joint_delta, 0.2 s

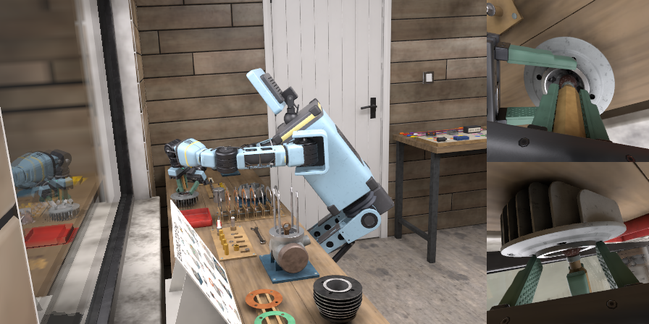R joints 104 9 -69 66 86 -41 -27, 673 117 64, 30 79 -53, -94 35 0, 69. L joints 124 18 -80 51 95 -91 13, 673 135 87, -6 -23 -97, 35 91 -23, 25. Torso joints 262. Base. Camera 50 2115 672, 16 -96 -23, -99 -15 -6

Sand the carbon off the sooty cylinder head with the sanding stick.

R497492497483506492487490 L497487499498497498510476 B500500500
